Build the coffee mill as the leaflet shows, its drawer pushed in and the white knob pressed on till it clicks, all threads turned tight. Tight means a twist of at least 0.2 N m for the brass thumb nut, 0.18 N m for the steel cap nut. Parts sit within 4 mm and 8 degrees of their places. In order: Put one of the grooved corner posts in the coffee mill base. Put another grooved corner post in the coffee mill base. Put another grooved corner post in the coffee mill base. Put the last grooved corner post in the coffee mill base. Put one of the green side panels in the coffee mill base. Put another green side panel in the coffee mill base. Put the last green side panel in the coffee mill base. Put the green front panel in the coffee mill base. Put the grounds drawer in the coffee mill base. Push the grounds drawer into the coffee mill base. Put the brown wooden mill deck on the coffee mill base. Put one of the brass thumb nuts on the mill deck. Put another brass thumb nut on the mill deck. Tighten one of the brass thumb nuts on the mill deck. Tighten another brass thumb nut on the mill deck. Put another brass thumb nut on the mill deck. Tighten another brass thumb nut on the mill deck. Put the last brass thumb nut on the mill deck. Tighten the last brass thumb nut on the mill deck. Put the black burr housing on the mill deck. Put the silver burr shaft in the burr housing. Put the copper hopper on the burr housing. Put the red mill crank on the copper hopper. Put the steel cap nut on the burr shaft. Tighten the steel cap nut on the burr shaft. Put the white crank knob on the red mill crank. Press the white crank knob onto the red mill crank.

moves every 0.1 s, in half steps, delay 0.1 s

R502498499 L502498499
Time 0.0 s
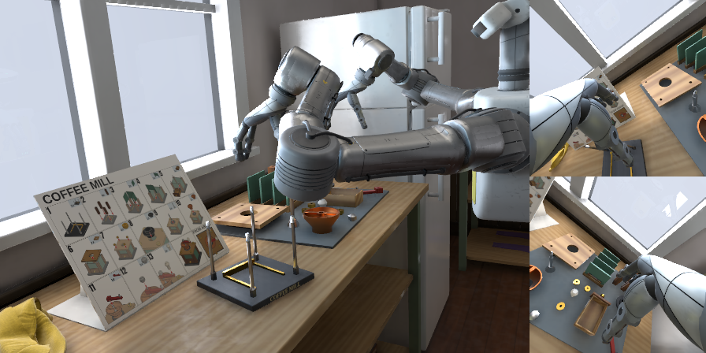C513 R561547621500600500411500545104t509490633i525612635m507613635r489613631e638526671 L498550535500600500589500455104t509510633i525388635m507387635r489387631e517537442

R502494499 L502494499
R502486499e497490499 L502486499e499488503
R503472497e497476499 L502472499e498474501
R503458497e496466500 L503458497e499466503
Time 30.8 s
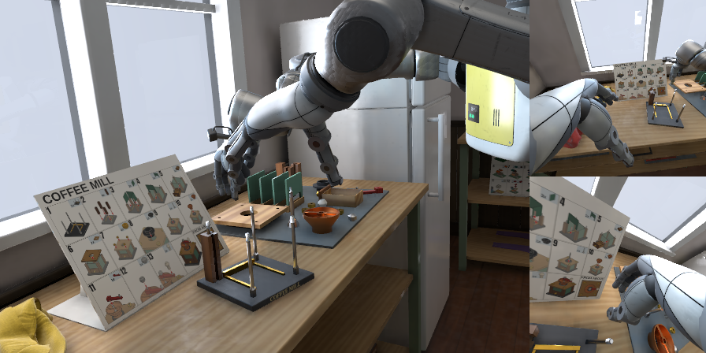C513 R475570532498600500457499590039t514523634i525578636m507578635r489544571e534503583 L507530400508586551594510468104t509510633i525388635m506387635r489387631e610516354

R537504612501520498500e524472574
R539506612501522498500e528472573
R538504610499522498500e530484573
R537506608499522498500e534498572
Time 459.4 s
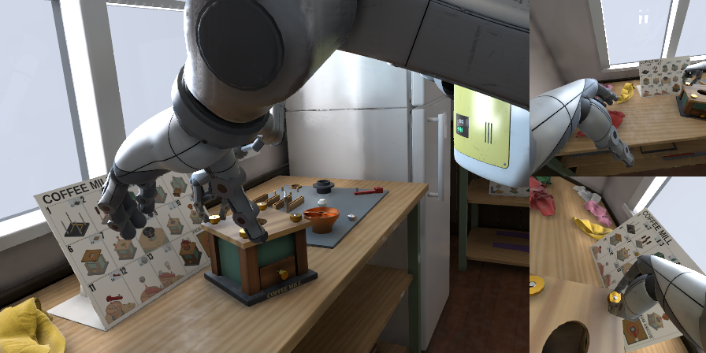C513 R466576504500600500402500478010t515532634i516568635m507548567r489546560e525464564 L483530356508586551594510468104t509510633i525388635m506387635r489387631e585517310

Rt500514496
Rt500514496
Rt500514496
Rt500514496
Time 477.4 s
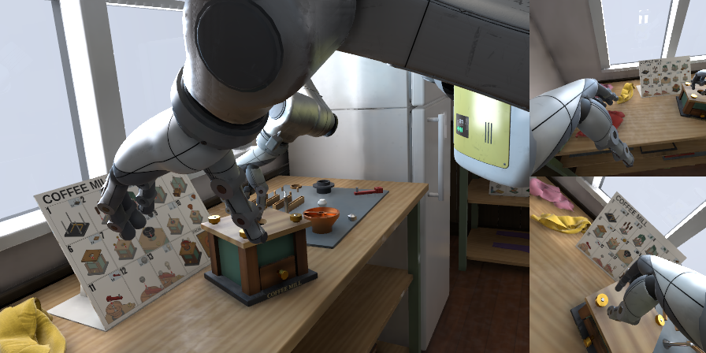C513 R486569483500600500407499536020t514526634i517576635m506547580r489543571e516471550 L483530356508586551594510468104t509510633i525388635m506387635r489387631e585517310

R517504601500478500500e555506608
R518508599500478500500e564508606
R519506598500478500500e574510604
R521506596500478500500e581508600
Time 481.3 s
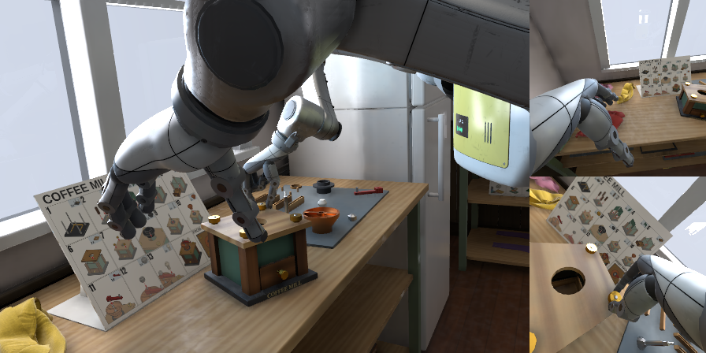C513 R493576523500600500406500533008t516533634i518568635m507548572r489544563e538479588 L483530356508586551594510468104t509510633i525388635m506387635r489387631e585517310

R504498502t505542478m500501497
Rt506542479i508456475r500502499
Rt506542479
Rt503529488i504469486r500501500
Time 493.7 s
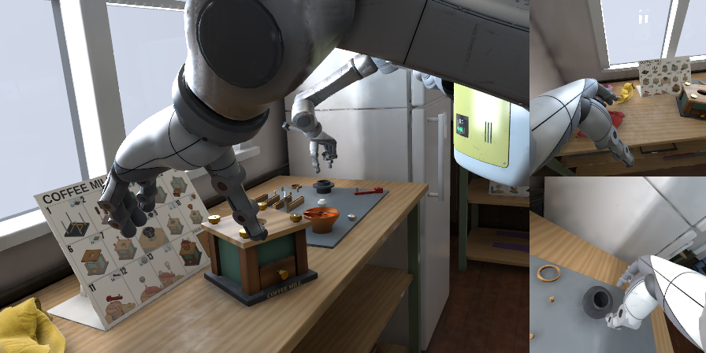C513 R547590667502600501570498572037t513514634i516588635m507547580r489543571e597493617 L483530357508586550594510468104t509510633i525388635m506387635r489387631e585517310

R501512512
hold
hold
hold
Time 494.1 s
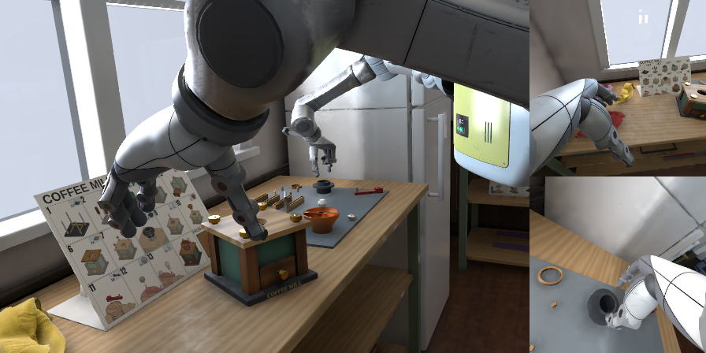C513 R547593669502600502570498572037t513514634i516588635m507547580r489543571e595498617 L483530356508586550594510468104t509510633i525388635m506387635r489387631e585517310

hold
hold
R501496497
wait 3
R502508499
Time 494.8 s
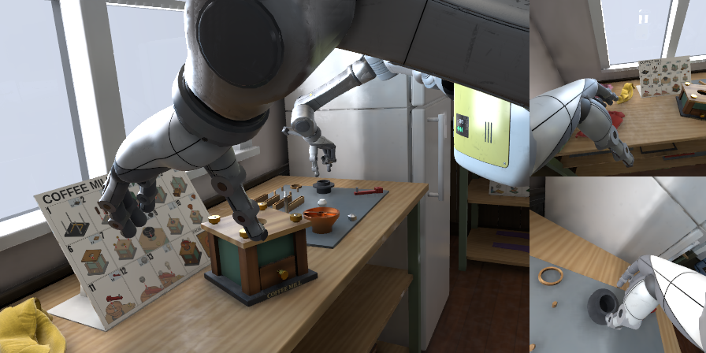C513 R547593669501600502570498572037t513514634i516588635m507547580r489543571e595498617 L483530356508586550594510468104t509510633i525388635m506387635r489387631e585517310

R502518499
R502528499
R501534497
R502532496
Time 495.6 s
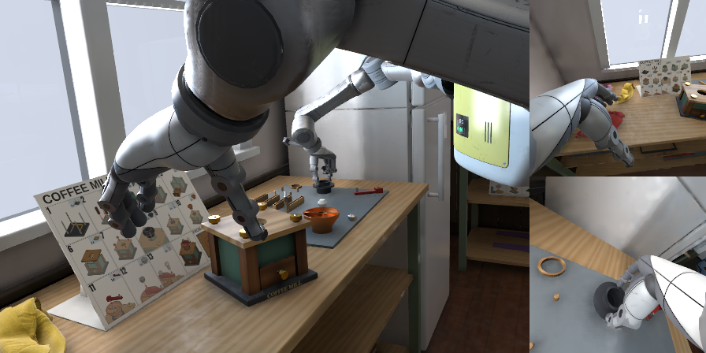C513 R547602669502600501570498572037t513514634i516588635m507547580r489543571e594505618 L483530356508586550594510468104t509510633i525388635m506387635r489387631e585517310

hold
Rt500502500i500496500
Rt501503500i500495500
Ri500495500
Ri500495500
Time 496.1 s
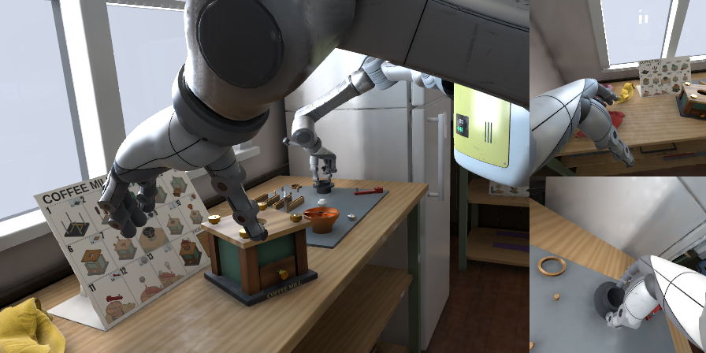C513 R547602669502600502570498572034t513515634i516584635m507547580r489543571e594505618 L483530356508586550594510468104t509510633i525388635m506387635r489387631e585517310

Rt500498500i500496500
Rt500503500i500496500
Rt500514499i501487498m500500497r500501498
Rt501524496i502478495r500500497
R499484496500498500500t502525495i503476494m500500496r500500497
R499462491500496500500t502525494i503474493m500500497r500500497
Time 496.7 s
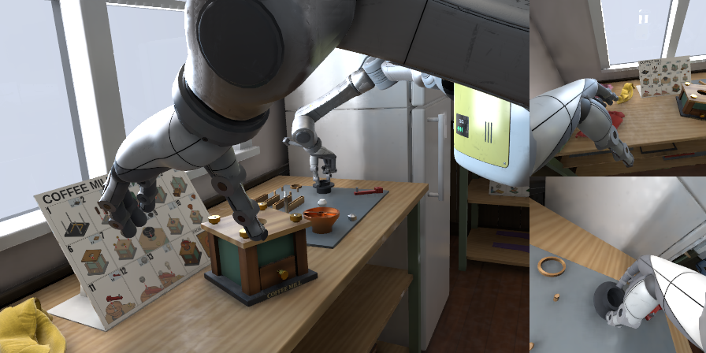C513 R547602669501600502570498572027t514520634i516579635m507547578r489544569e594505618 L483530356508586550594510468104t509510633i525388635m506387635r489387631e585517310

R491442472500488500500t502525494m500500497r500500497
R478438438500474500500t502525494m500500497r500500497
R468444413500464500500t502525494m500500497r500501497
R463454402500458500500t502525494m500500497r500501497
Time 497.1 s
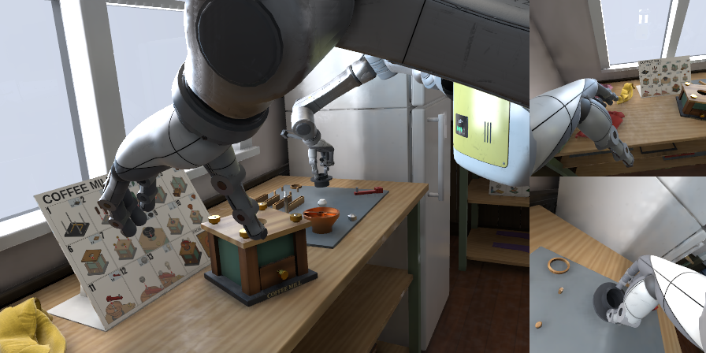C513 R544593662501600502562498578026t514520634i516578635m507547574r489544565e596495617 L483530357508586550594510468104t509510633i525388635m506387635r489387631e585517310

R459464400498456501500t502525494m500500497r500501497
R458468398498456501500t502525494m500500497
R459468400499456498500t502525494m500501497r500501498
R461466399499456498500t502525494
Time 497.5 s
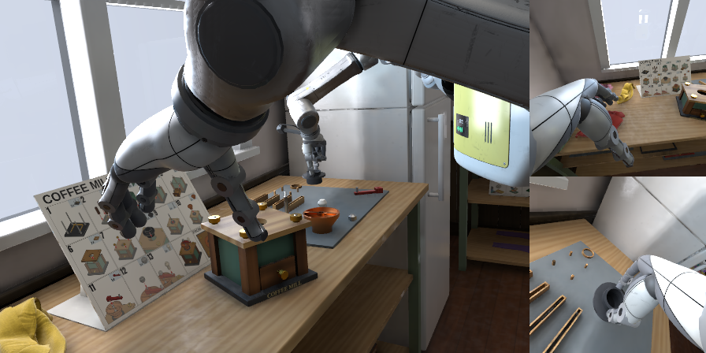C513 R535585641500600503534497594026t514520634i516578635m507547570r489545562e598486616 L483530356508586550594510468104t509510633i525388635m506387635r489387631e585517310

R461466399498456501500t502525494m500501499r500502499
R463466397498456501500t502525494
R463466397498456501500t502525494
R464466399497456499500t502525494
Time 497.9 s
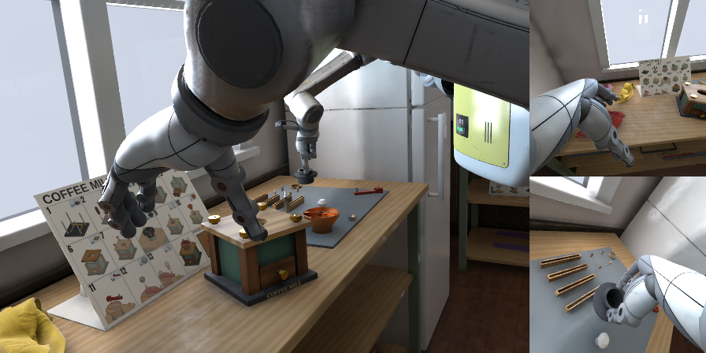C513 R527578619500600503501497600027t514520634i516578635m507548568r489547560e597483615 L483530356508586550594510468104t509510633i525388635m506387635r489387631e585517310

R464466399497456499500t502525494
R464468399500456500500t502525494
R466468398500456500500t501525494
R466468398498456501500t501525494
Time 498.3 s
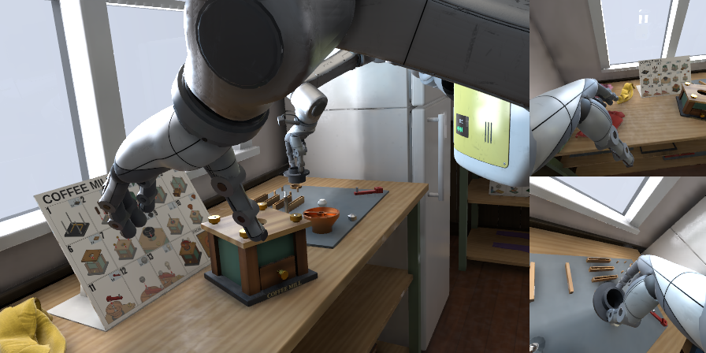C513 R519572598499600503469497595027t514520634i516578635m507548568r489547560e593487616 L483530356508586550594510468104t509510633i525388635m506387635r489387631e585517310

R467470397497456499500t501525494
R467476397497456499500t501525494
R467480397498456501500t501525494
R469482396498454501500t501525494
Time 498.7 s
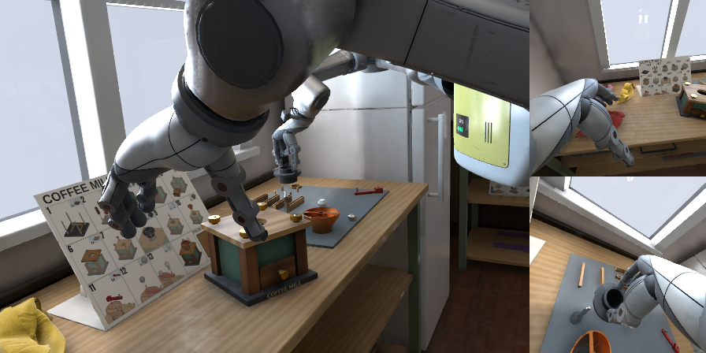C513 R511566575499600502440497580027t514520634i516578635m507548568r489547560e585495616 L483530356508586550594510468104t509510633i525388635m506387635r489387631e585517310

R471484395498454501500t501525494
R471484392498454501500t501525494
R471484395500456500500t501525494
R471482395498456501500t501525494
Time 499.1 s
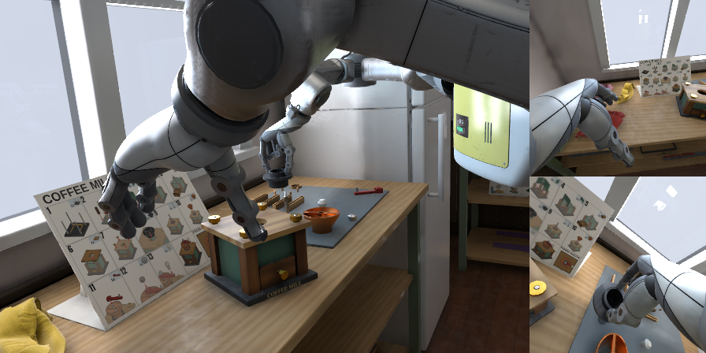C513 R504563553498600502416497555027t514520634i516578635m507548568r489547560e572506612 L483530356508586550594510468104t509510633i525388635m506387635r489387631e585517310

R472484394497454499500t501525494
R472486394497454499500t501525494
R472492394498454501500t501525494
R474498392498454501500t501525494
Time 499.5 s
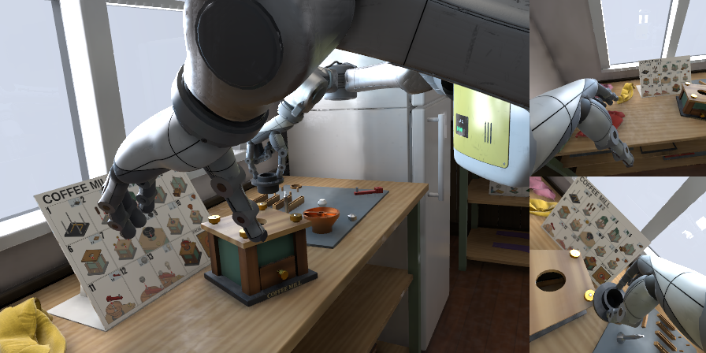C513 R497560529498600501403498524027t514520634i516578635m507548568r489547560e556513604 L483530356508586550594510468104t509510633i525388635m506387635r489387631e585517310

R475506394498456501500t501525494
R474516400498458501500t501525494
R479526422498466501500t501525494
R490534456497480499500t501525494
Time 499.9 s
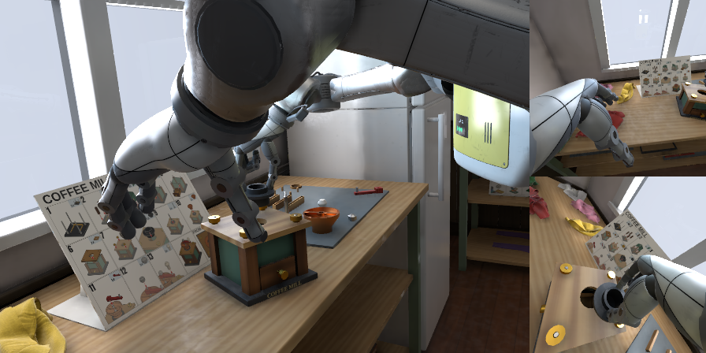C513 R491562506498600501400498491027t514520634i516578635m507548568r489547560e541520592 L483530356508586550594510468104t509510633i525388635m506387635r489387631e585517310

R500528486497492499500t501525494
R503514501t501525494
R502502503498500501500t500525494
Rt500525494
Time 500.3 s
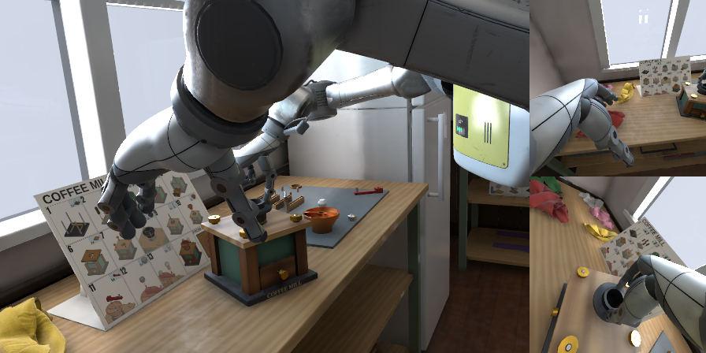C513 R489568500498600500402498481027t514520634i516578635m507548568r489547560e539524589 L483530356508586551594510468104t509510633i525388635m506387635r489387631e585517310

Rt500525494
Rt500525494
R502496503t500525494
R503496505t500525494
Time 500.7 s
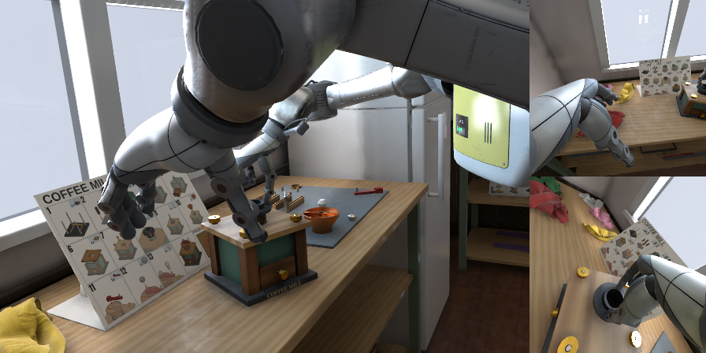C513 R489568500498600500402498481027t514520634i516578635m507548568r489547560e539524589 L483530356508586551594510468104t509510633i525388635m506387635r489387631e585517310

Rt500525494
Rt500525494
Rt500525494
Rt500525494
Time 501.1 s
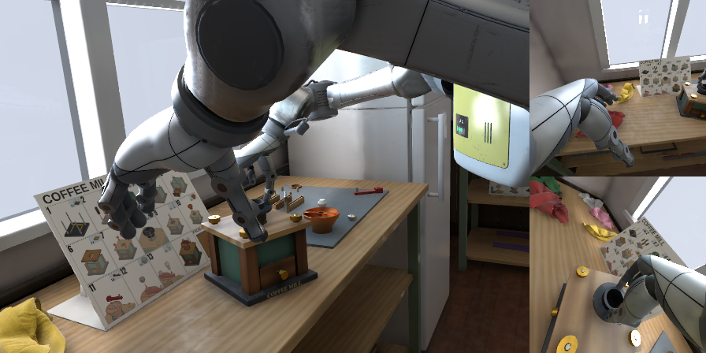C513 R489568500498600500402498481027t514520634i516578635m507548568r489547560e539524590 L483530356508586551594510468104t509510633i525388635m506387635r489387631e585517310

Rt500525494
R501496504496500498500t500525494
R500496507494500494500t500525494
R502500506495500496500t500525494
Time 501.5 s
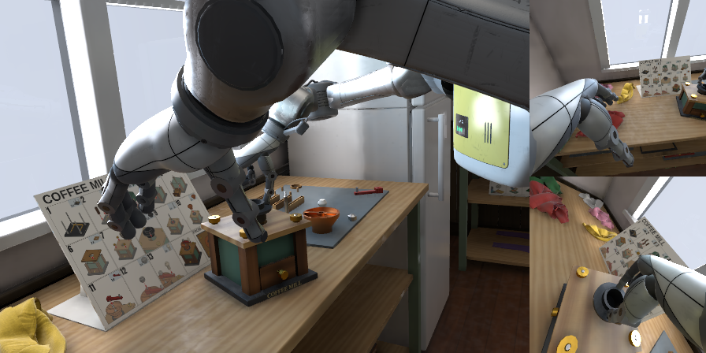C513 R489568500498600499402498481027t514520634i516578635m507548568r489547560e540524590 L483530356508586551594510468104t509510633i525388635m506387635r489387631e585517310

R502502503t500525494
Rt500525494
Rt500525494
Rt500525494
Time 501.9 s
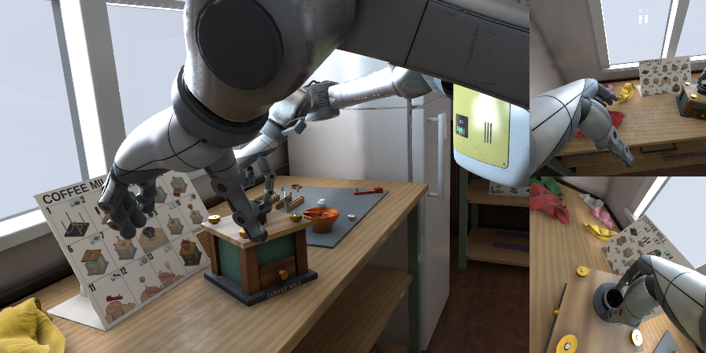C513 R489569501500600497402500481027t514520634i516578635m507548568r489547560e541524591 L483530356508586551594510468104t509510633i525388635m506387635r489387631e585517310

Rt500525494
Rt499525494
R501498502t499525494
R501500502499500498500t499525494
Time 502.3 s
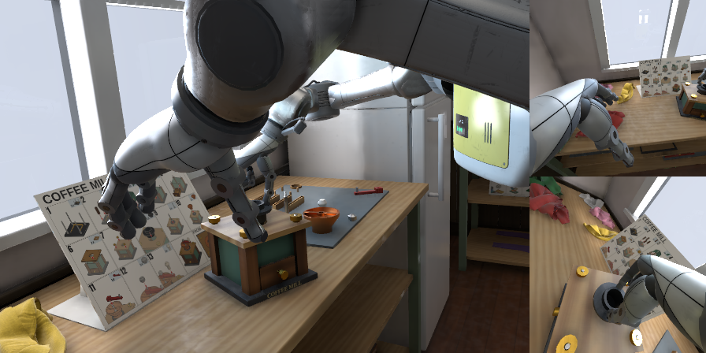C513 R489569501500600497402500481027t514520634i516578635m507548568r489547560e541524591 L483530356508586551594510468104t509510633i525388635m506387635r489387631e585517310

R503504501t499525494
R503506501t499525494
R503506501t499525494
R501506502t499525494
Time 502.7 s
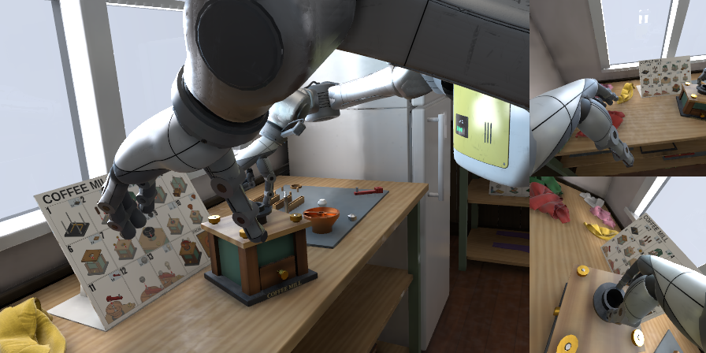C513 R489570501501600496402500481027t514520634i516578635m507548568r489547560e541525591 L483530356508586551594510468104t509510633i525388635m506387635r489387631e585517310

R502506503t499525494
R504508502t499525494
R503508501t499525494
R503506501t499525494
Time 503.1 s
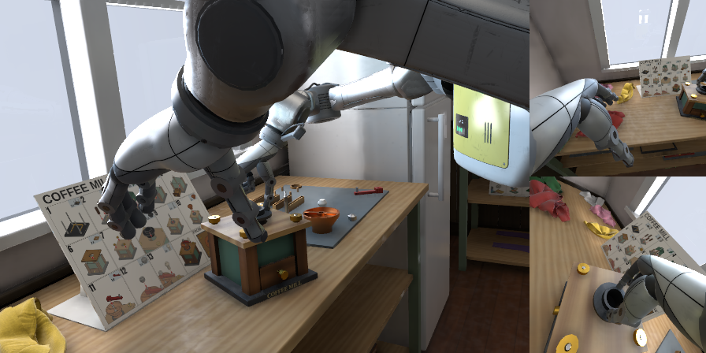C513 R489572501501600496402500481027t514520634i516578635m507548568r489547560e541526591 L483530356508586551594510468104t509510633i525388635m506387635r489387631e585517310

R503506501t499525494
R503506501t499525494
R501508502t499525494
R502506503t499525494
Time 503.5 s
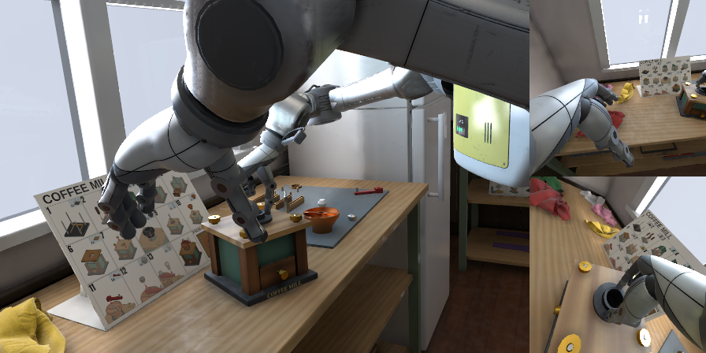C513 R489574501501600496402500481027t514520634i516578635m507548568r489547560e542527591 L483530356508586551594510468104t509510633i525388635m506387635r489387631e585517310

R504502502t499525494
Rt499525494
Rt499525494
Rt499525494
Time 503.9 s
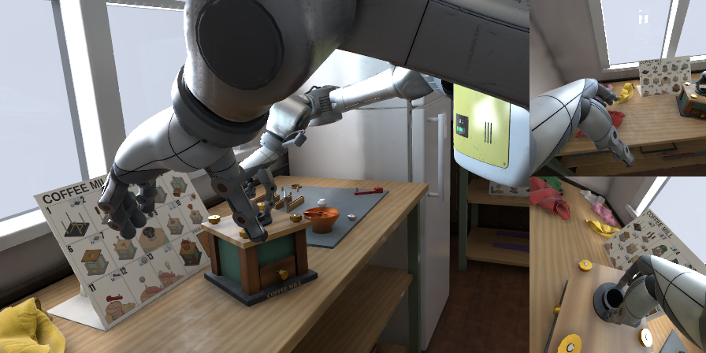C513 R489575501501600496402500481027t514520634i516578635m507548568r489547560e542528591 L483530356508586551594510468104t509510633i525388635m506387635r489387631e585517310

R501502502t499519496i503481495
Rt499506499i501493499
Rt500499500i500501500
hold
Ri500501500
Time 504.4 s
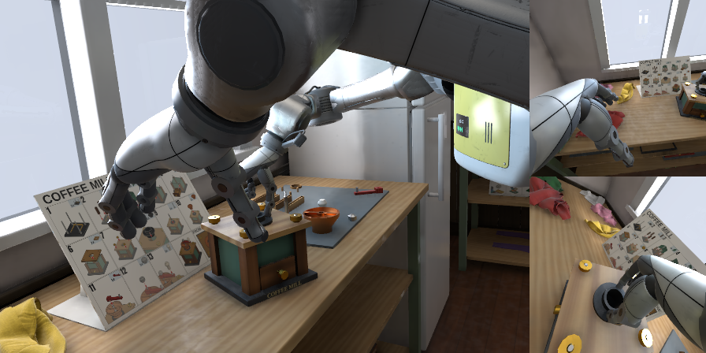C513 R489575501501600496402500481029t513518634i516579635m507548568r489547560e542528591 L483530356508586551594510468104t509510633i525388635m506387635r489387631e585517310

Rt500500499i500501500
Rt500498500i500503500
Rt499495500i500507500m500499504r500499503
Rt499496501i500508501m500499507r500497506
R502500503t500499500i500508500m500498508r500497507
Rt500501500i500507501m500500507r500498507
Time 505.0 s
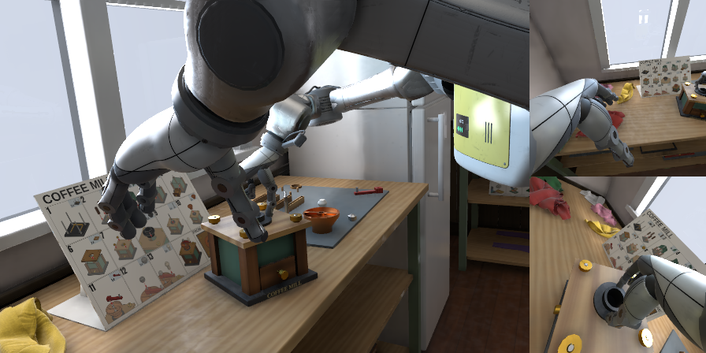C513 R489575501501600496402500481035t513514634i516584635m507547572r489545563e542528591 L483530356508586551594510468104t509510633i525388635m506387635r489387631e585517310

Rm500500505
Ri500499500r500500503
Rt500502500
R504494502t501513499i501488499m500500499r500500499
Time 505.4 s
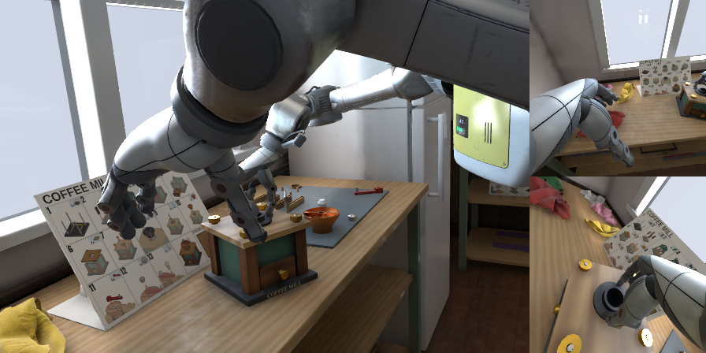C513 R489576501501600496402500481038t513514634i516590636m507547579r489543570e542528591 L483530356508586551594510468104t509510633i525388635m506387635r489387631e585517310

R504472502t502523497i502479498m500500496r500500497e497496499
R505450511500506500500t501519497r500500497
R513454542500526500500t498490501i499507501m500500502r500500502
R523470574500544500500t497482502m500500502
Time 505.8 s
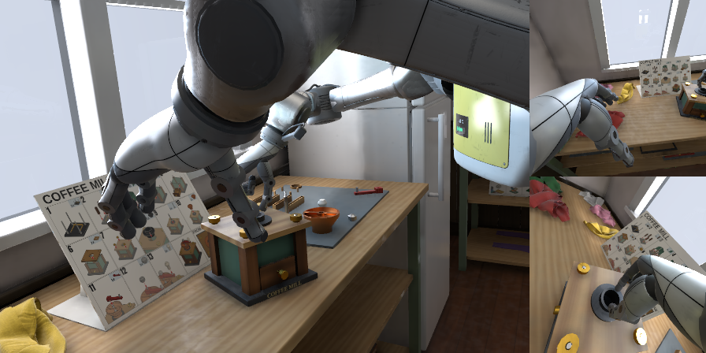C513 R489570502501600496401500483010t516533632i518571634m507547576r489544568e542526591 L483530356508586551594510468104t509510633i525388635m506387635r489387631e585517310

R529490594502556499500i499513501m500500502
R533508603502560499500m500500502
R531516604503562501500
R530518603503562498500
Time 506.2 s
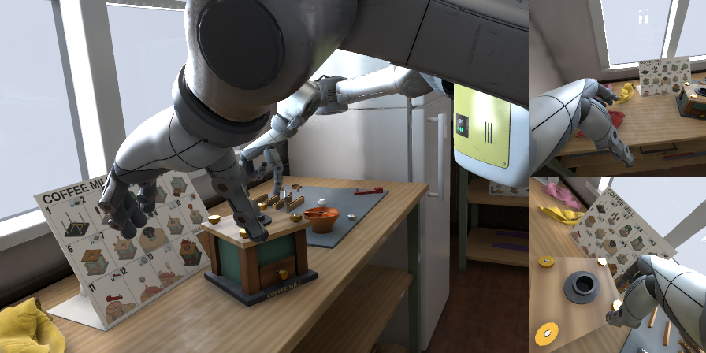C513 R495567519500600496402500521035t513516634i516586636m507547579r489544571e550521599 L483530356508586551594510468104t509510633i525388635m506387635r489387631e585517310

R530518603503562498500
R531518604503562498500
R530518603504562499500e539498522
R530518603504562499500e535486520
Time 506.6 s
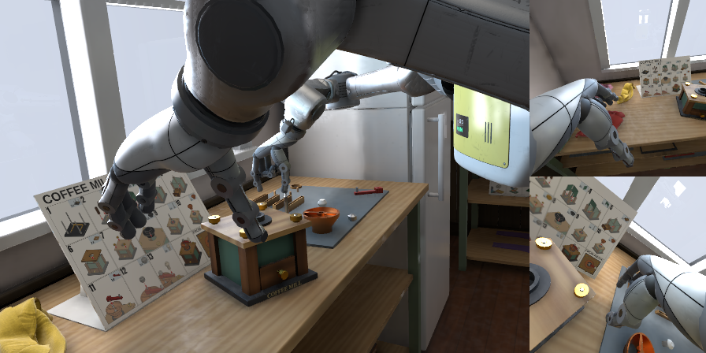C513 R501571541499600497421501561035t513515634i516586636m507547580r489544571e560519606 L483530356508586551594510468104t509510633i525388635m506387635r489387631e585517310

R530518603503562498500e532470519
R531516600503560498500e534474518
R527516583503550498500
R521512563503538498500
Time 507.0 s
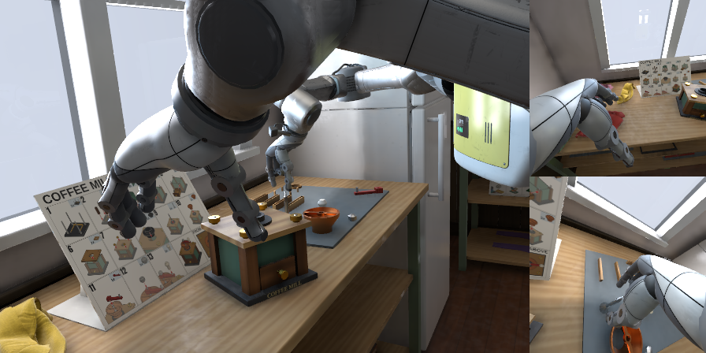C513 R507575563499600499456501590035t513515634i516586636m507547580r489544571e568514610 L483530356508586551594510468104t509510633i525388635m506387635r489387631e585517310

R512508535502520499500
hold
hold
hold
